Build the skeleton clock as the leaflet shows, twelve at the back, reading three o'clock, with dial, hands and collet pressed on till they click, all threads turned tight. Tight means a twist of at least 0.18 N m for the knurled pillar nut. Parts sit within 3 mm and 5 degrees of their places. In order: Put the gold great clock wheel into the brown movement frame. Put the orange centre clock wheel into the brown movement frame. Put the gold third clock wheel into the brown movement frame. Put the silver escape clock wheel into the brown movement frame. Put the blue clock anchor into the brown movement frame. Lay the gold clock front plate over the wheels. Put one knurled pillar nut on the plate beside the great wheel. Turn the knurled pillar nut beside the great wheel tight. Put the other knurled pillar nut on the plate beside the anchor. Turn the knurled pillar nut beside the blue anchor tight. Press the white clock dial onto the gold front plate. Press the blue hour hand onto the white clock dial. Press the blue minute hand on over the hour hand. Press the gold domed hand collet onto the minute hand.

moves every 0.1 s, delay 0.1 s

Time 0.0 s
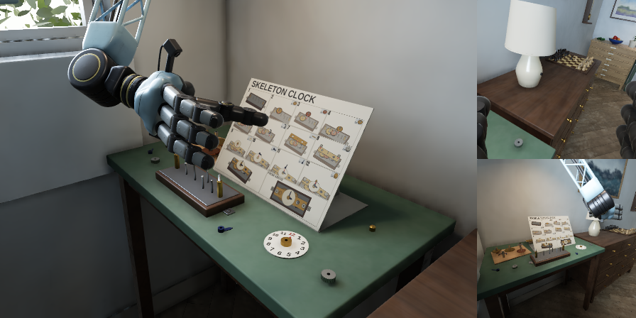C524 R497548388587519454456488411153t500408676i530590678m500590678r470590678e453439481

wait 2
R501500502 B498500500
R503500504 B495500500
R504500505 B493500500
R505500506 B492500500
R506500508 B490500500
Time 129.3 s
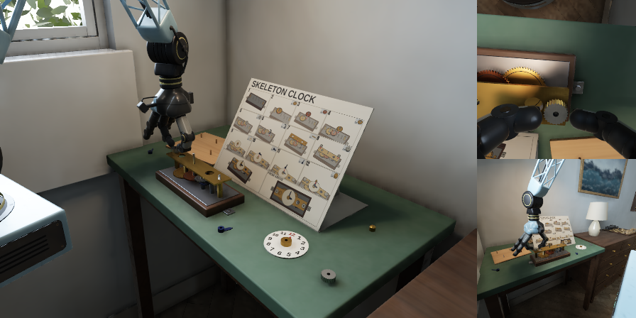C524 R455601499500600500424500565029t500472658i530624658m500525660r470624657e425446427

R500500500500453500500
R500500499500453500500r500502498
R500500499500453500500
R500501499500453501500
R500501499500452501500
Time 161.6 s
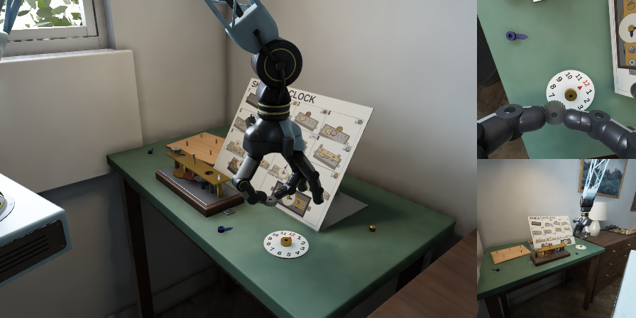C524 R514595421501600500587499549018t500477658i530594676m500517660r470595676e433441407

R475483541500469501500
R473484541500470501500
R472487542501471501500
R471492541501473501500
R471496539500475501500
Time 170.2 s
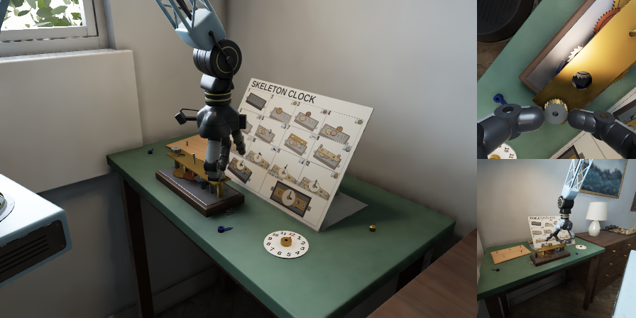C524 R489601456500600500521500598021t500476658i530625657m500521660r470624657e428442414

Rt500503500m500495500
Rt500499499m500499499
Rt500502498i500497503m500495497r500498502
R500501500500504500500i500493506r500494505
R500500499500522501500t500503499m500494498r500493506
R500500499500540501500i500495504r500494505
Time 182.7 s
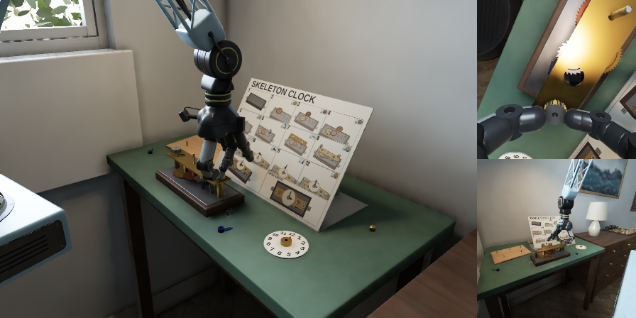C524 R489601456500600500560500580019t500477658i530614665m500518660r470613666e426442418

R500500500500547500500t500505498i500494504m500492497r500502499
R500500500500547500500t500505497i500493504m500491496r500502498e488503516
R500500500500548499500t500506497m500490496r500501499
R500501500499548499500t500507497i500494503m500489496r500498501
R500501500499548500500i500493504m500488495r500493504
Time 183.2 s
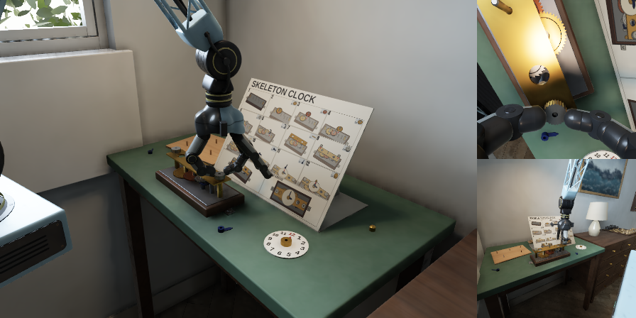C524 R489601456500600500600500503018t500477658i530606670m500518660r470612667e420444426

R500501500500549500500t500508496i500493504r500492505
R499501500500549500500i500494503m500488494r500492505
R500501500499549500500i500495502r500492504
R500501500499549500500
R500501501500549500500i500498501r500495502
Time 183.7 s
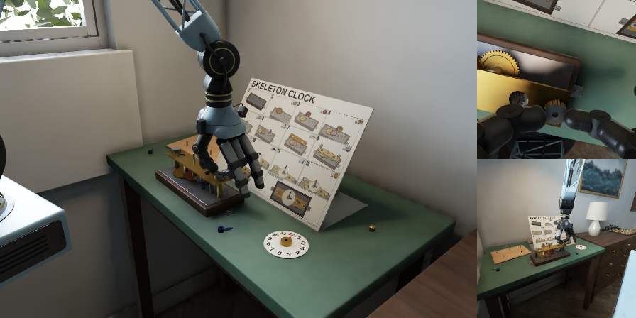C524 R489601455500600500562500422018t500477658i530597675m500518660r470601674e413446434

R500501501500549500500r500495502
R500501501499549500500
R500501501499549500500e483512526
R500501501499549500500
R500501501500549500500
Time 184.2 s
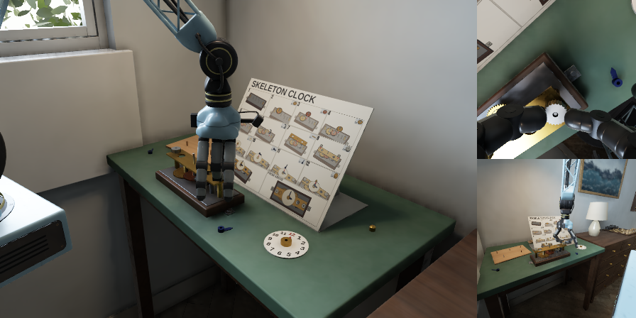C524 R489601455500600500474500403018t500477658i530595676m500519660r470595676e406452446

R500501501500543500500
R500501501499525500500
hold
R501501500500500500500
hold
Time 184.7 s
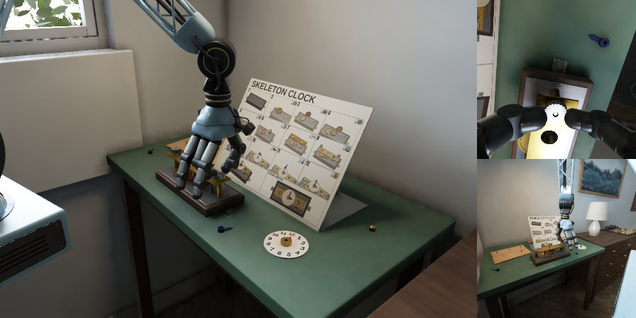C524 R488601455500600500431499428018t500478658i530595676m500519660r470595676e402455452

hold
R501501501500497500500t500505497m500491496
R501501501500491500500t500501499m500498499
R501501500500475500500t500499500m500501500
R500501500500459500500
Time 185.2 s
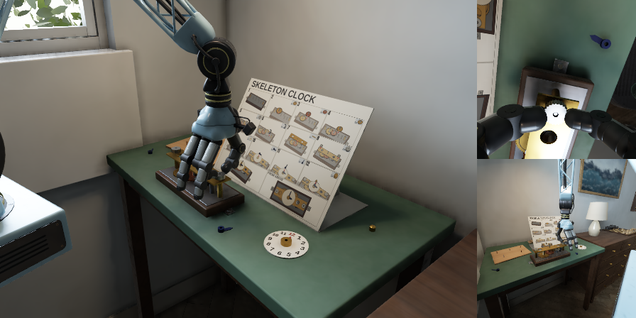C524 R489601455500600500438500422019t500478658i530595676m500519660r470595676e403454449

R500500500500450500500t500498500
R500500500500448500500t500498500m500502500
R501500500501449500500t500495500m500504500
R501500500501451500500t500496500i500512494m500506500r500512494
R500500500500452500500i500520489m500504500r500517491
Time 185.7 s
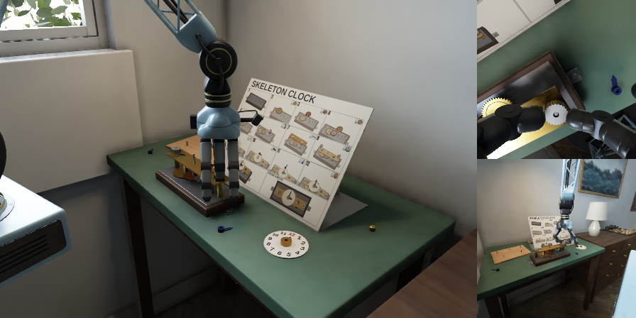C524 R489601455500600500525500403025t500474658i530596676m500522660r470595676e412447437

R500500500500452500500t500499500i500520488r500517490
R500499500500451500500i500515489r500516489
R500499500501451500500i500510492r500513490
R500500501501452501500i500507494r500510492
R500500500500452501500
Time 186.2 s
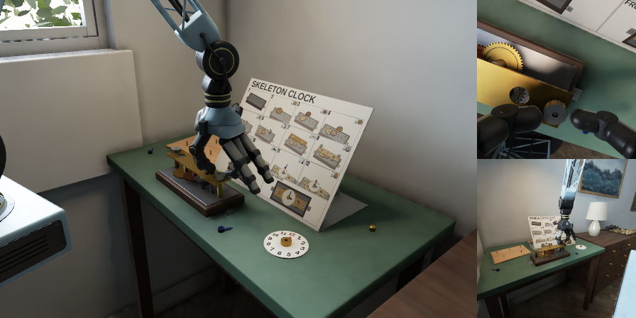C524 R489601456501600500592499461030t500472658i530621660m500525660r470621660e419444427

R500500500500452500500i500502498
R500499500500452500500
R500499500500451500500i500501499
R500500500500451500500
R500500500500452501500
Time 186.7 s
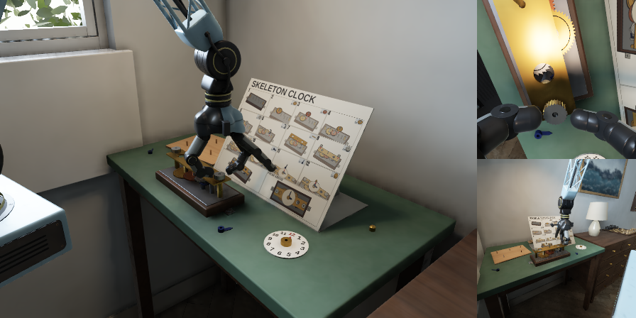C524 R489601456501600500587499550030t500472658i530624657m500525660r470624657e424442419

R500500500500452501500e509499490
R500500500501452501500
R499500500501459500500
R500500500500478500500
hold
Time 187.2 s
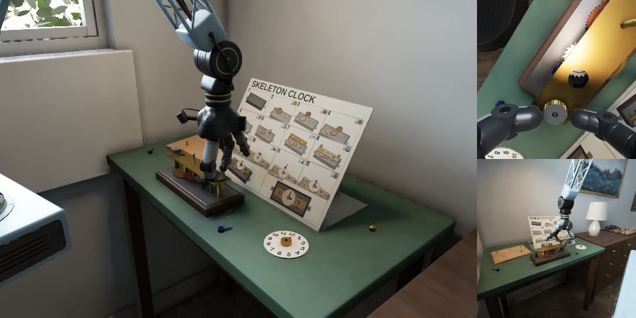C524 R489601456500600501522499598030t500472658i530624657m500525660r470624657e428442414

hold
hold
Rt500503500m500497500
Rt500505500m500495500
Rm500495500
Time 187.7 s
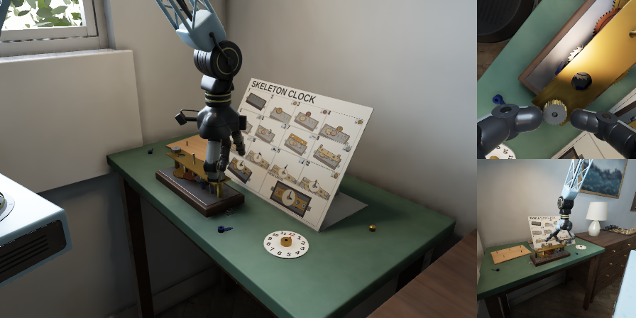C524 R489601456500600500521500598025t500475658i530624657m500523660r470624657e428442415

Rt500504500m500495500
Rt500499500m500495500
Rt500498500m500495500
Rt500500499m500498498
Rt500502499i500496503m500496497r500496503
R500500499500507500500t500503499i500494505r500493506
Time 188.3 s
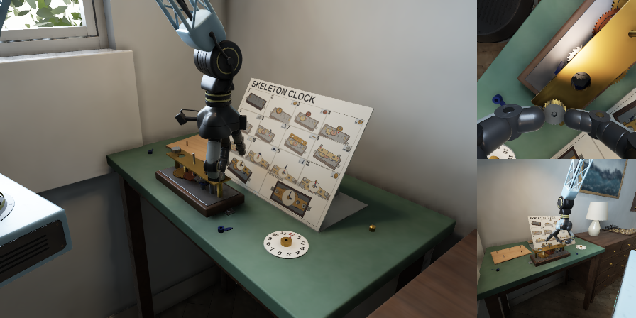C524 R489601456500600500521500598019t500476658i530623658m500518660r470623658e428442415

R500500499500525500500t500504499i500494505m500495498r500493506
R501500499500541500500i500495504r500493505
R501500499500547500500i500494505m500493498r500494505
R501500499500547499500t500504498i500493505m500492497r500493505
R500500499500548499500t500505498i500492505m500492497r500493504
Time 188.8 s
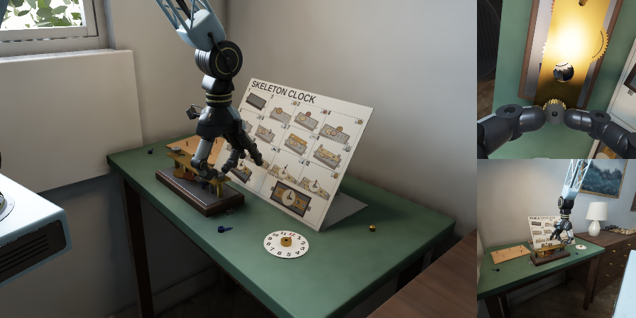C524 R489601456500600500579500562018t500477658i530614665m500518660r470613667e425442419

R500501499500549500500t500506497i500492505m500491496r500496502
R500501499500549500500i500493505m500490495r500495503
R500501499499549500500t500507497i500494504m500489495r500493504
R500501499499549500500i500493504m500488495r500492505e487505519
R500501499500549500500t500508496i500494503m500488494r500493504
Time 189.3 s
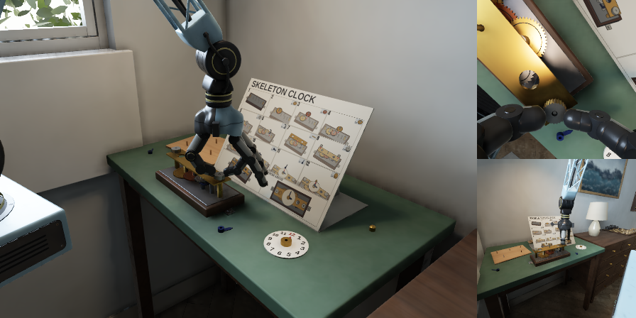C524 R489601455500600500596500474018t500477658i530603672m500517660r470603673e419444427

R500501500500549500500i500494503r500494503
R500501500499549500500i500495503
R500501500499549500500
R500501500499549499500i500497501r500497501
R500501500499549499500
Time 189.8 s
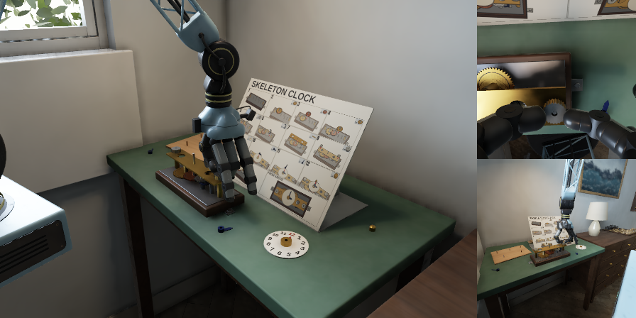C524 R489601455500600500537500407018t500477658i530596676m500517660r470596676e412447436

R500501500500549500500e485511523
R500501500500549500500
R500501500499549500500
R500501500499549500500
R501501500500542500500
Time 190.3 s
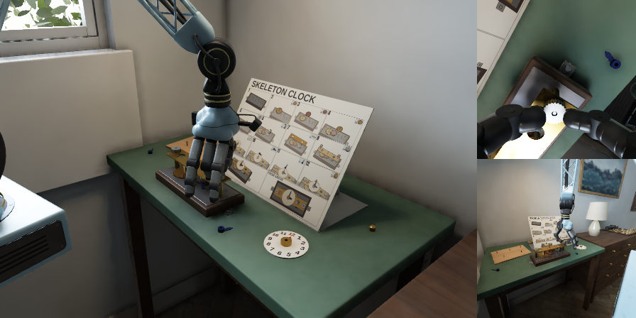C524 R488601455500600500447500415018t500477658i530595676m500517660r470594676e404453448

R501501499500523500500
hold
hold
R501501499499497500500t500507496m500490495
R501501499500491500500t500503498m500496498
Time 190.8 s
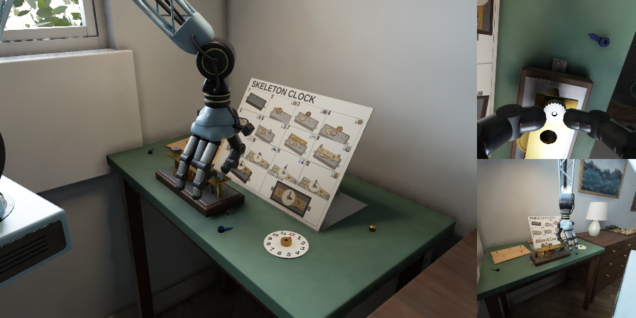C524 R488601455500600500432500427018t500477658i530595676m500517660r470594676e402455451

R501502499500475500500t500499500m500500501
R501502499500459500500m500501500
R501503500500451500500t500499500
R501503501500450500500t500498500m500502500
R501503500500450500500t500497501m500503501
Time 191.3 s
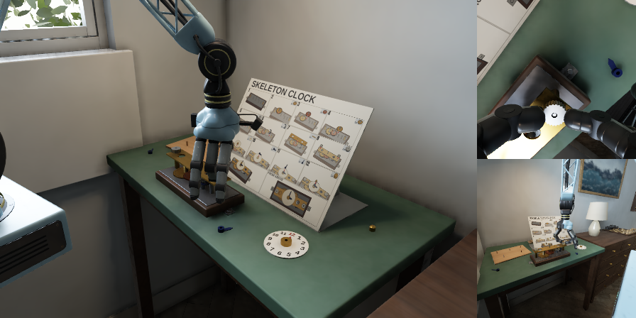C524 R489602455500600499494499400020t500475657i530595676m500519660r470594676e408450442

R501502500500450500500t500494501i500507497m500507501r500507497
R500501500500450501500i500518490m500507500r500516491
R500500501501450500500i500520488m500504500r500517491
R500500501501451500500t500501500i500517488r500516490
R500499500500452500500i500513490r500514490
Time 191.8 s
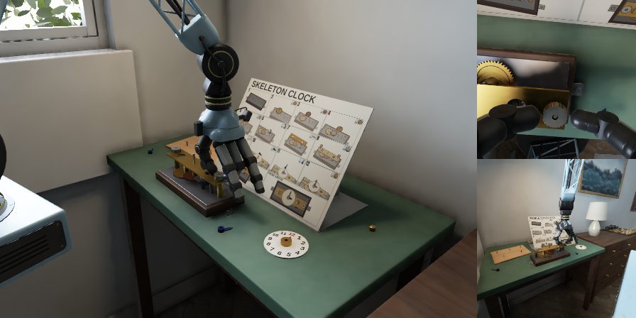C524 R489603455501600500577499436032t500470658i530615664m500526660r470613666e416446432

R500499500500452500500i500509493m500499500r500511491
R500499501500452501500
R500500500500452501500t500501500r500504497
R500500500501451500500i500501499
R500500500501451500500r500501499
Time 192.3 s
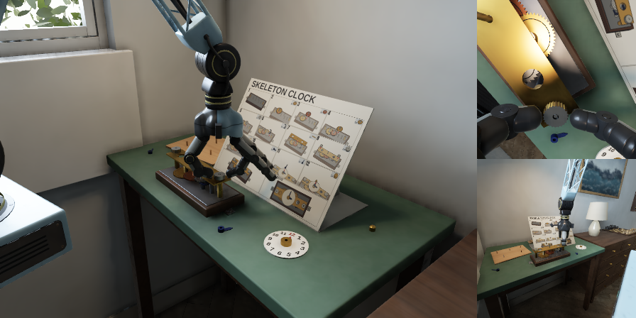C524 R489603456501600500597499522029t500472658i530624657m500525660r470625657e423444423

R500499500500452500500
R500500500500452501500
R500500500500452501500
R500500500500452500500
R500500500500457500500
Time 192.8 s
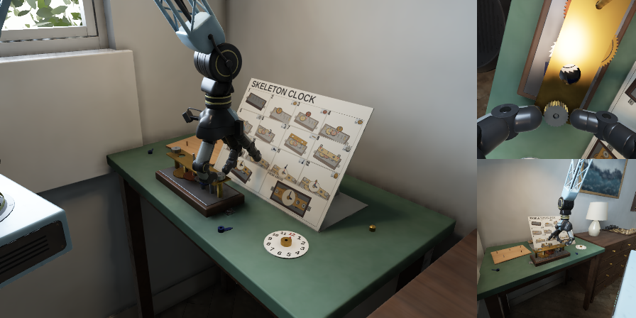C524 R489602456500600500541500591029t500472658i530625657m500525660r470625657e428443416

R500500500500476500500
R501500500500493500500
R500500500
hold
Rt500502500m500497500
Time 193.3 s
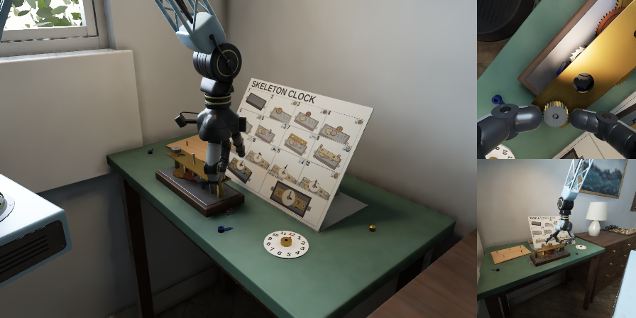C524 R489602456500600500521500598029t500472658i530625657m500525660r470625657e430443414

Rt500505500m500495500
Rm500495500
Rt500504500m500495500
Rt500499499m500498499
Rt500506496i500496504m500488493r500496504
Rt500512493i500493506m500478487r500493506
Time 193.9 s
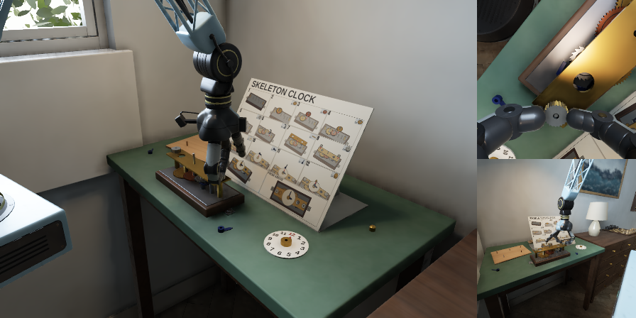C524 R489602456500600500521500598021t500476658i530624657m500520660r470624657e430443414

Rt500516491i500493506m500474484r500493506
R499500499501506500500i500492506r500492506
R500500499501525500500t500516492i500492506m500474485r500492506e494500508
R500500499500542501500i500492506r500492506
R500500500500548500500i500492505m500473484r500492505
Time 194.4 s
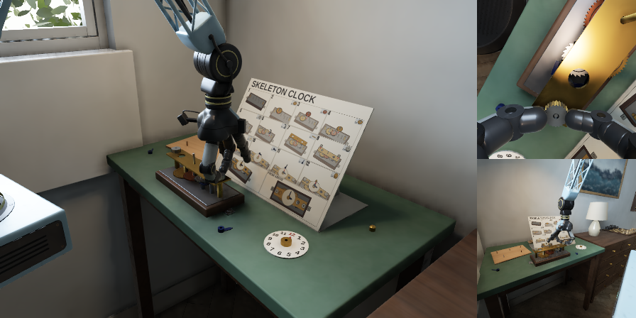C524 R489602456500600501552500585018t500478657i530612667m500519660r470612667e428443417

R500500499500548500500i500492505r500492505
R499500499500548500500i500492505r500492505
R499501500499548500500t500516491i500492504r500492504
R499502500499548500500
R499504500500549500500
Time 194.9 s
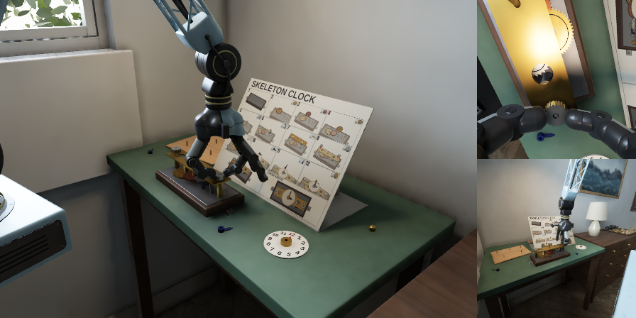C524 R489602455500600500599500511018t500478657i530599674m500519660r470599674e422444424

R499505499500549500500i500495502r500495502
R499506500499549500500
R499507500499550500500e487509524
R499506500499550500500
R499506500499550500500
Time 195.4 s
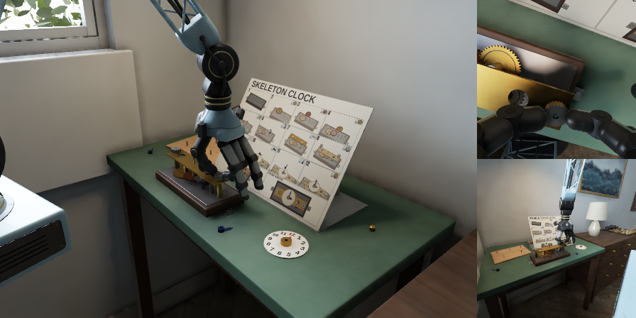C524 R488603455500600500568500426018t500478657i530595676m500519659r470595676e415446433

R499506500499550500500
R500506500499549500500
R500506500499549500500
R500506500499550500500
R500506500500550500500
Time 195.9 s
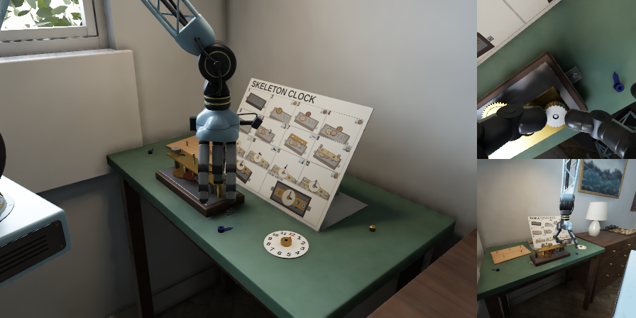C524 R488603455500600500481500402018t500478657i530595676m500519659r470595676e408451444

R500506500500545500500
R500506500499528500500
hold
hold
R500505500500502501500
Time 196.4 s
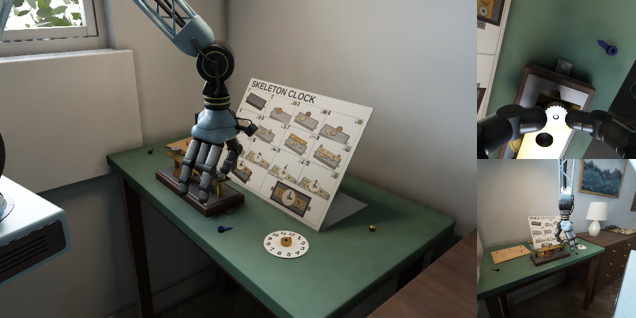C524 R488603455501600500442500418019t500478657i530595676m500519659r470595676e404454450

R500505500500512501500
R500505500500521500500
R499505500499517500500e495510514
Re498507510
hold
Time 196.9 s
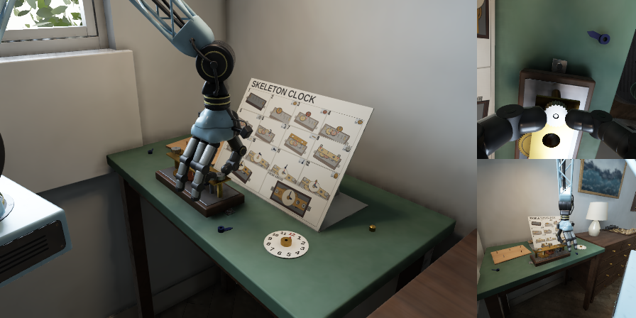C524 R488603456500600499426500432019t500478657i530595676m500520659r470595676e401457453

hold
R500505499500498500500t500508496m500485493
R500504499500493500500t500501500m500499500
R501502499500476501500t500499500m500500501
R501500499500459501500m500501500
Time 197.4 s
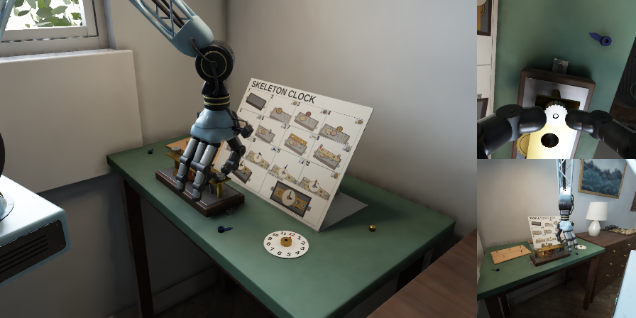C524 R488603455500600499438500421021t500477657i530595676m500521660r470595676e403455451

R501499498500450500500t500499500
R500499499500448500500t500498500m500501499
R500500500500449501500t500496500m500503500
R501500500500449500500t500496500
R500500500501449500500t500497500
